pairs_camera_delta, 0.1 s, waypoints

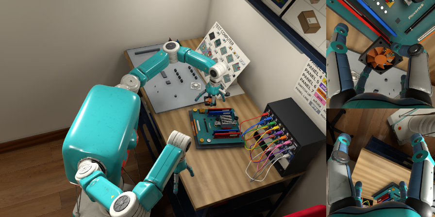R 44 264 1236, -5 68 73, -5 -73 68, 126, tips 0 -73 123, 72 0 123, 0 72 123, -72 0 123. L 260 -46 1704, -6 68 73, 4 74 -68, 54, tips 0 33 123, 76 0 122, 0 -34 123, -78 0 121. Base. Camera 1326, 5 -68 -73

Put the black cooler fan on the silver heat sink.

R: position x=+0 y=+0 z=+0 rotation rx=-0.1 ry=+0.4 rz=+0.6 ring ring_x=+0 ring_y=+0 ring_z=+0 | L: position x=+51 y=+35 z=-53 rotation rx=-0.1 ry=-0.1 rz=-0.4 grip=-15 thumb thumb_x=+0 thumb_y=-17 thumb_z=-6 index index_x=+0 index_y=+0 index_z=+0 middle middle_x=+0 middle_y=+25 middle_z=-9 ring ring_x=+2 ring_y=+0 ring_z=+1 | base forward=+0 left=+0 turn_left=-0.1
